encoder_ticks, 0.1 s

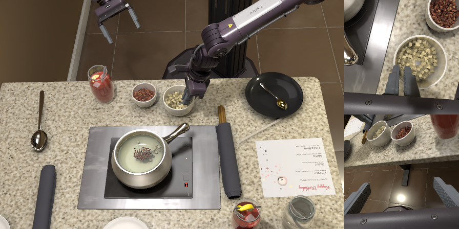R joints 9 39 -28 103 -59 -6 -126, 423 -49 876, 15 78 -61, 79 -46 -40, 110. L joints 79 72 -110 104 -42 -8 -99, 465 317 850, 27 -18 -95, -58 -82 -1, 7. Torso joints 785. Camera 1013 930 1975, -35 -44 -83, -72 69 -6
2149,2488,1732,3217,1373,1975,620,110,2943,2870,801,3229,1574,1952,920,7,785

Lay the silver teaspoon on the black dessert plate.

2149,2488,1732,3217,1373,1975,620,110,2915,2857,801,3254,1618,1921,935,8,785
